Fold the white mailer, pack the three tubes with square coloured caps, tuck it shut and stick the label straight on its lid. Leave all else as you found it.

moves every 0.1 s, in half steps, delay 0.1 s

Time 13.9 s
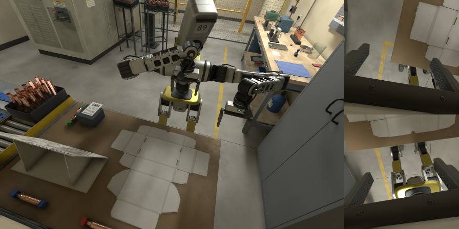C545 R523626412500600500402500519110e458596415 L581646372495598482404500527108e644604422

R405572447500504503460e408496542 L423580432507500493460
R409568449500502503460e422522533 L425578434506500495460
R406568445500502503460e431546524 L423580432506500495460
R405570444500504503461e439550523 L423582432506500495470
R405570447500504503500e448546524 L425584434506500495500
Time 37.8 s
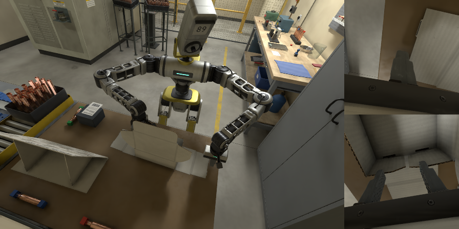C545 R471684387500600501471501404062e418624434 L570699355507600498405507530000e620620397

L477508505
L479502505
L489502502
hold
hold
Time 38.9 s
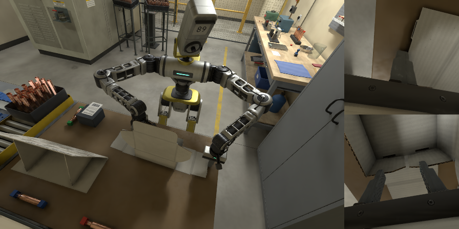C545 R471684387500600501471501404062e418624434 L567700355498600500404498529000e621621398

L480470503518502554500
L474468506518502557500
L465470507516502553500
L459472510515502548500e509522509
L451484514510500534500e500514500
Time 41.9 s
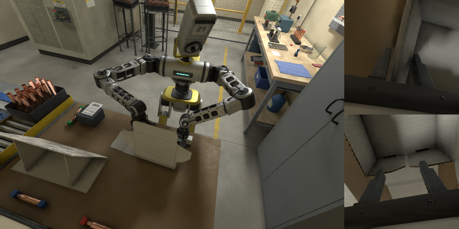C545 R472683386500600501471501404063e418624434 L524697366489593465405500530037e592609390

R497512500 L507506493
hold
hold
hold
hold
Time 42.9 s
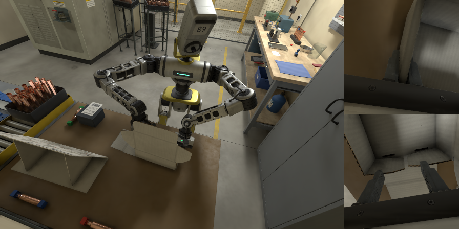C545 R471683386500600500471500404066e418624435 L525697364487590459405500530010e594610390

L494542501
L494544501
hold
hold
hold
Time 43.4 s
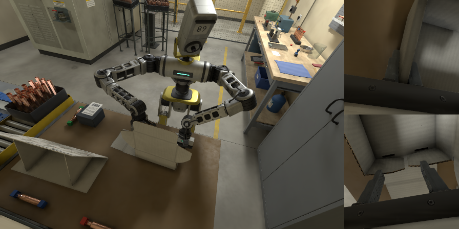C545 R471683386500600500471500404065e418624435 L526698364487591460405500530010e594611389

hold
L497522500500500500496
L498508499e500498500
L498504499
hold
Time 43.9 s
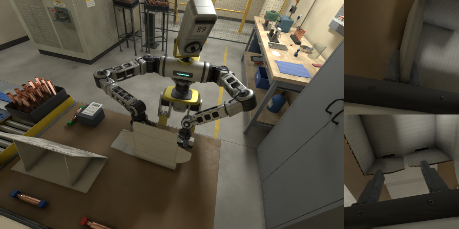C545 R471683386500600500471501404066e418624435 L526699365487591460404500530009e594611389

L498512499
L498520499
L498528499
L498536499
L500538500
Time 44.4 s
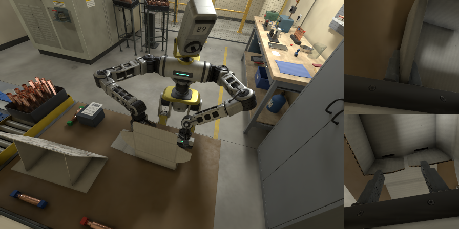C545 R471683386500600500471500404066e418624435 L526699365487591460405500530009e594611389

hold
hold
L500526500
R498514499500500500505 L500514500498500499510
R499512502 L498504499498500499509
L498496499
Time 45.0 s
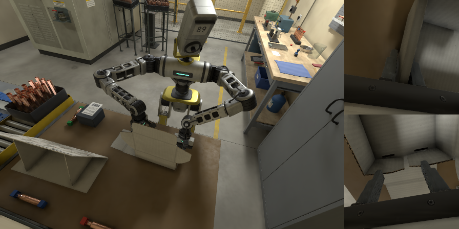C545 R471683386500600499471499404069e418624435 L526698365488591460405500530019e594611389

R501512506 L498496499
R499510504
R499510504502500501500 L500500497
hold
hold
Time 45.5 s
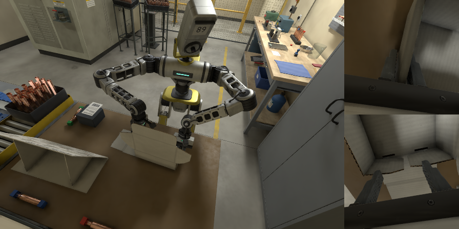C545 R471683386500600499470500405071e418624435 L526698365488591460405500530018e594611390

hold
hold
L501502498
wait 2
L501502498500500500489
L500502500
L498502499
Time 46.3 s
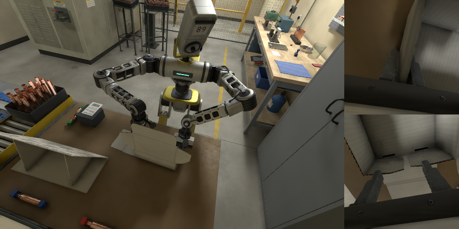C545 R471683386500600500470500405071e418624435 L526698364488591460405500530009e594611390

L498502499500498500497
hold
L498502499500498500497
L498502499500498500497
L498502499500498500497e493494500
L498504499
hold
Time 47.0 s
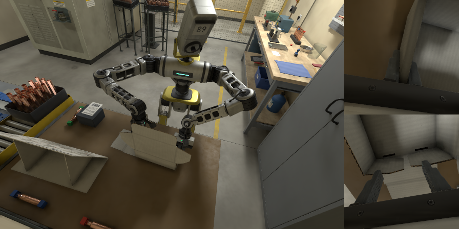C545 R471683386500600500470500405070e418624435 L526698364487591460405500530009e594610390

L498510499
L498518499
L498526499
L498534499
L500540500
L500542500
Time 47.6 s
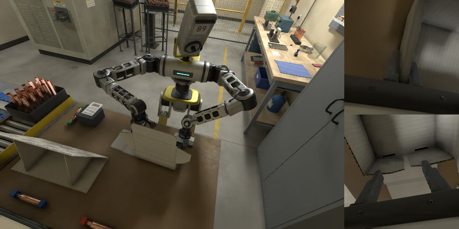C545 R471683386500600499470499405070e418624435 L526698364487590459405500530009e594611390

L500542500
hold
hold
R497490500 L500522500
R492470501502502501500 L500506500500498500504
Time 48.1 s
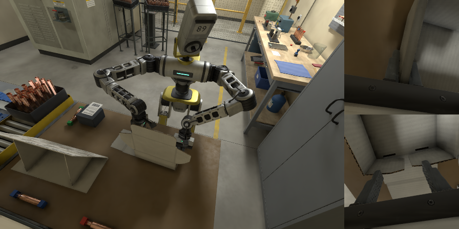C545 R471683387500600499470499405071e418624435 L526699364487591460405500530009e594611389

R480456503499510502500 L501502498
R477458508499520502460 L505502496
R504474501499542502460 L530502489
R540492489499562502460 L557502482
R556508484498570503468e538494458 L571502477e568512515
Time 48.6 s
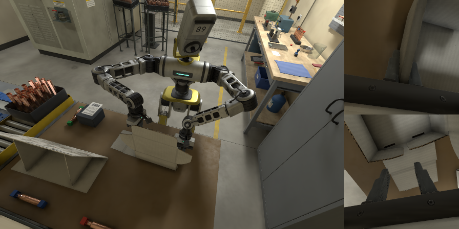C545 R469674388499600499454499411032e416620437 L528699364487591460404500529009e596611390

R548518485498572503500 L571502477
R511530491498572503500 L570502479
R476540500499572502500 L570502479e566518525
R455544505499574502500 L571502477e568520529
R454542506498574503500 L571502477e559512530
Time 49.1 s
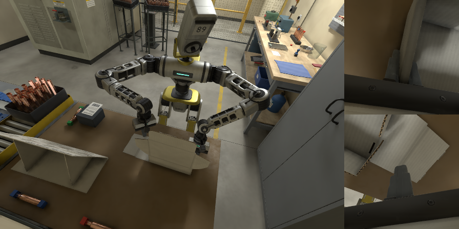C545 R475680385496600500409496459000e422622431 L547699358487591460404500529009e615614395

R462546505498572503500 L571502477e555516532
R473554503498568503500 L565504478e553520533
R487558501498554503500 L541512488
R496560499499538502500 L513520495
R498554499500520500500 L504522498
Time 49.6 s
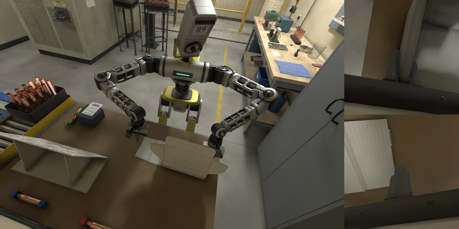C545 R466693386493600502403493521000e418628434 L563699353487591460404499529009e628617403

R504542498
R516522494
R524506490
R520502492e512496487
R512502494
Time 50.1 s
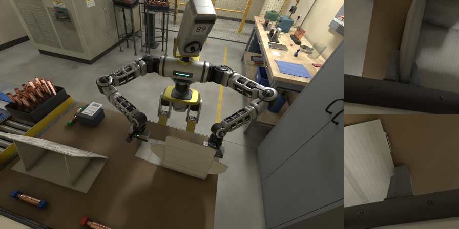C545 R468702386493600502405493530000e421632432 L563699353487591460404500529009e628617403

hold
hold
R509500494498498496500
R508496496496498492500
R505490496494498484500
R505484496493500473500
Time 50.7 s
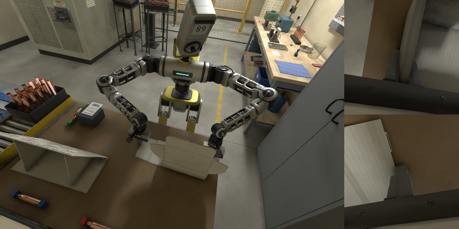C545 R468702386494600502405493530000e421631433 L563699353487591460404500529009e629617403

R510478497488500462500
R512472497487498453500
R519468494484498447500
R525466493484498444500
R534468490484498447500
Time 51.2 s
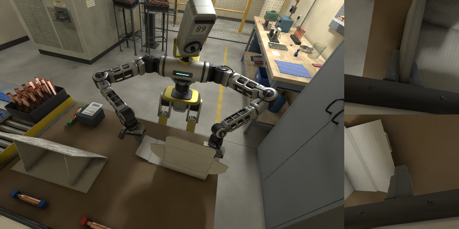C545 R470696385529595491409530529000e411633447 L563699353487591460404500530009e629617403

R541472488485500452500
R548482485488500465500
R552496483495498479500e507508487
R544512483497500490500e513506475
R538520485498500499500e515512476
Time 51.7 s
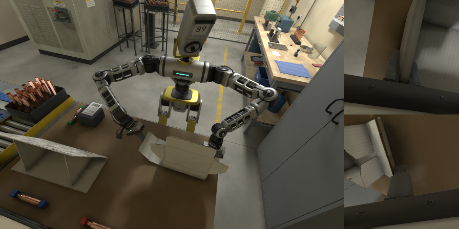C545 R479690382560578482426563523000e408637453 L564699352487591460404500529009e629617403

R538502488502500504500
R538474488503500510500
R535460488503500512500
R535458488503500512525
R539464486503500510500
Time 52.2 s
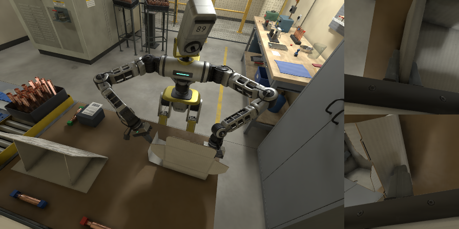C545 R488687379556581482423559524000e412636445 L564699352488591460404500529009e629617403

R549470483503500507540
R562478478500500503535
R572484475498498499521e539490452
R569502476502498501500
R560518479504500508488
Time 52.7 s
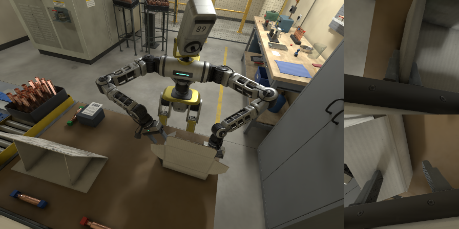C545 R503679375553583483420555524074e421632432 L564699352488591460404500529009e629617403

R543530484509500526500
R528532488513500544490
R515536493516500553500
R504540495513502554500
R494540495500502552500
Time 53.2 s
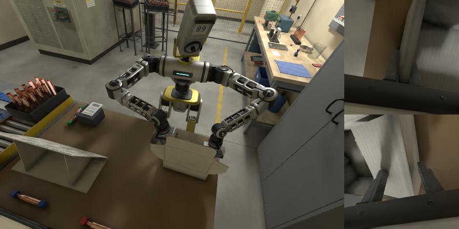C545 R514685372532594490410534528056e440628417 L564699352488591460404500529009e629617403

R486540495483502547496e555478478
R483536493472502532500e527482490
R483534493467502518491
R484528491467502511500
R489522492470500511492
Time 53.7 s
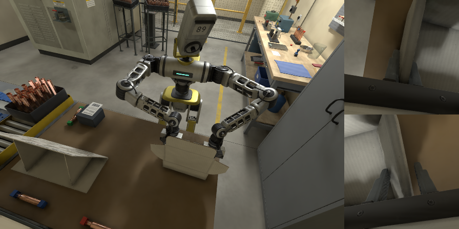C545 R511694371494598479404500529044e451623412 L564699352488591460404500529009e629617403

R491514496480500508500
R485512497489500505469
R487512498
R484512498501502506500
hold
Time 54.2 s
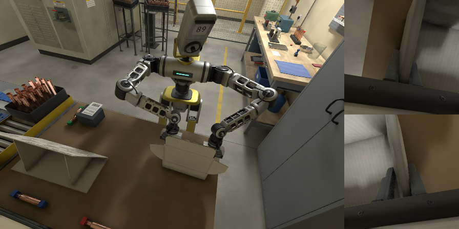C545 R510697370490590458404503529023e450623413 L563699353487591460404500529009e628617403

hold
hold
R490516497
R490524497
R490532497
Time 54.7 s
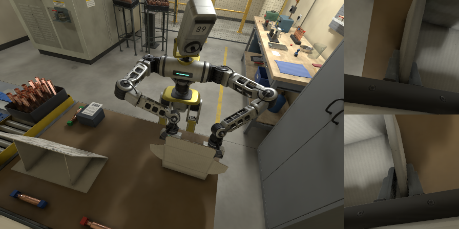C545 R510697370490590458404503529018e450623413 L563699353487591460404500529009e628617403

R491540496
R492548497
R495548496
R497544498
R497544498
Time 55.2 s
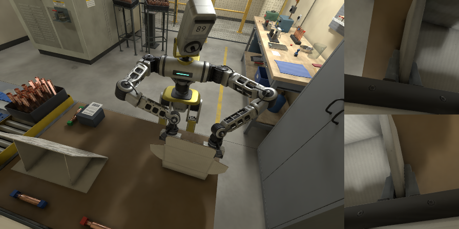C545 R509698370488590458405501530011e451625413 L563699352487591460404500529009e628617403

hold
hold
R498526499
R498512499e500496500
R498510499
hold
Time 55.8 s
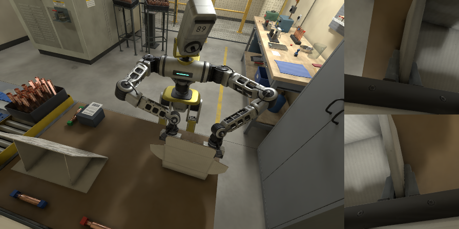C545 R509698370488590458405501530010e451624412 L563699352487591460404500529009e628617403

R500516497
R500524497
R500534497
R500542497
hold
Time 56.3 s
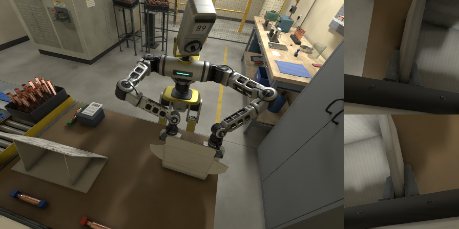C545 R509698370488590458405501530010e451624412 L563699352487591460404500529009e628617402

hold
R497530498
R496518499
R496508499
R496500499
R496496499
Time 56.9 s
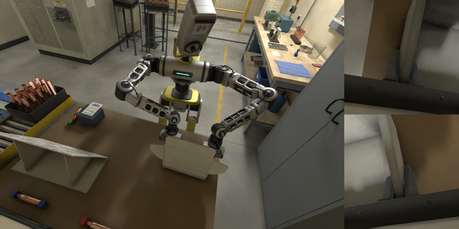C545 R509698370488590458405501530010e451624412 L563699352487591460404500529009e628617403

R497494498502500501495
hold
hold
R495502496
R495504496
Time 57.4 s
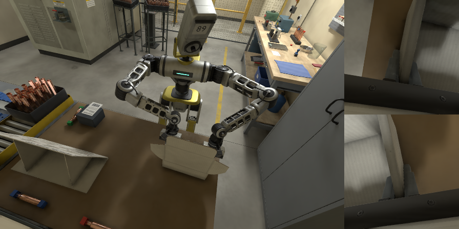C545 R509698370487591460405499530009e451624412 L563699352487591460404499529009e628617403

R495512496
R494518498
R494524498e507506497
R494532498
R494538498
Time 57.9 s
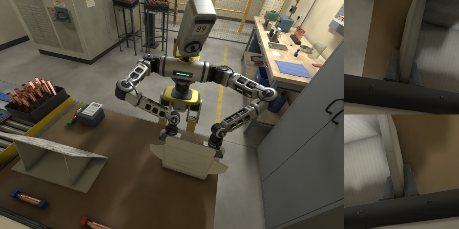C545 R509698370488591459404501530009e451624412 L563699352487591460404500529009e628617403

R494542498
R494542498
hold
hold
hold
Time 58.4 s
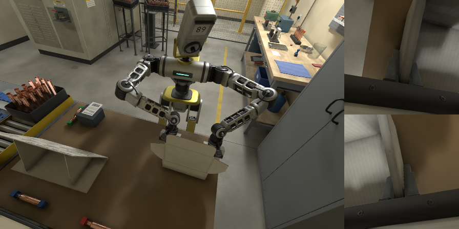C545 R509699370488591459404501530009e451624412 L563699352487591460404500529009e628618403

hold
L503526500
L506532499
L506536499
L506540499
L506542499
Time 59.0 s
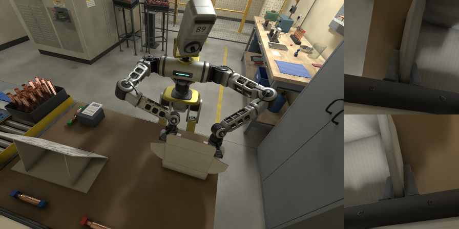C545 R509699370488591459404501530009e451624412 L563699352487591460404500529009e628618403

hold
hold
hold
hold
hold
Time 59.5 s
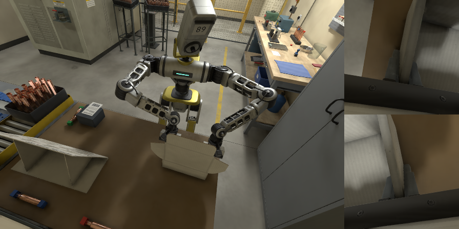C545 R509699370488591459404501530009e451624412 L563699352487591460404500529009e628618403

R497522498 L504522501
R498506496500500503517 L503504500500500500517
R498498496 L503498500
R498490499 L502488501
R503458510 L503456510e515476513
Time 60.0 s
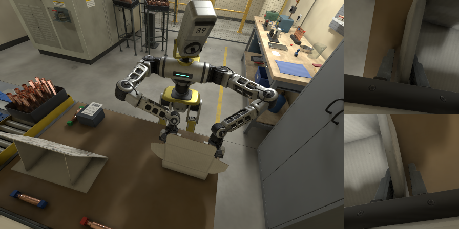C545 R508698370487591460404499530026e451624412 L564698353488591460404500529026e629618403

R508422520 L506420519e522460524
R506402526 L509402526e525458530
R502402528 L510402524e530468534
R487408528 L516410516e524470532
R476424527 L520424510
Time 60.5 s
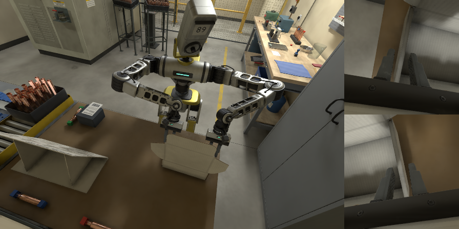C545 R509678375487591459404500529026e448612414 L566678357487590459404500529026e635610410

R480458518 L513458507
R493488507 L503488502
hold
hold
hold
